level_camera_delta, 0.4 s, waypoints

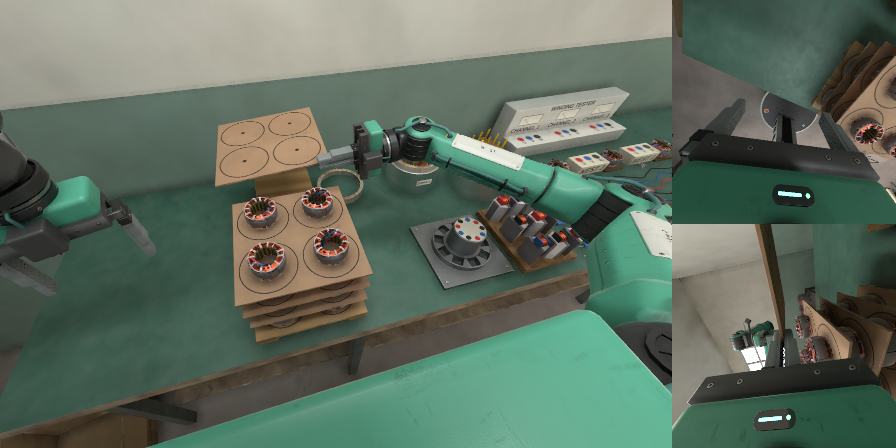R -26 345 457, -96 8 -26, 8 100 1, 3. L -323 320 195, 0 100 -1, 86 1 50, 110. Base. Head -16 50. Camera 612, 0 77 64, 100 0 0

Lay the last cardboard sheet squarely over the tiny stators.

R549478346498500507497 L500500500500500500500 B500500500
